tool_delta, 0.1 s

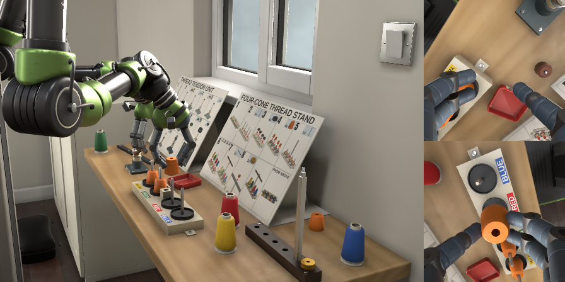R -96 357 1101, 0 100 0, -99 0 -17, 23, tips 0 -20 145, 12 21 147, -12 19 146. L -189 392 1353, 0 100 0, 50 0 86, 42, tips 0 30 145, 12 -29 146, -12 -29 146. Base. Camera 513, 0 27 96, 100 -1 0

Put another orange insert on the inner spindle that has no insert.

R476497519500501490485t500510497i500491497m500493498 L500500500500500500501t500499500i500500500m500500500 B500500500
